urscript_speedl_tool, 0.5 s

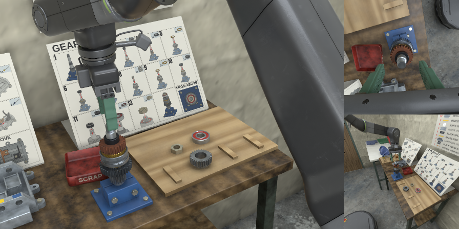R -151 393 695, 0 100 0, 34 0 -94, 62. Camera 614, -3 50 87, 100 6 0

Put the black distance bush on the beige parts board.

speedl(in_tool([-0.003, 0.001, 0.084, 0.00, 0.00, 0.00]), a=5)
rq_move(111)
